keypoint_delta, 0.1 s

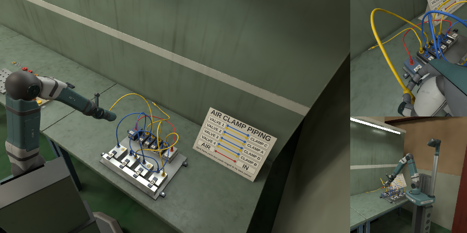R -317 929 932, -34 67 66, 88 47 -2, 1, tips 18 34 106, 19 56 108, 7 45 62. Base. Camera 1156, 6 70 72, 100 -9 0

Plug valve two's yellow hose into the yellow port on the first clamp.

R509489490517495513511487515t501508496i502490494m500500500 B500500500
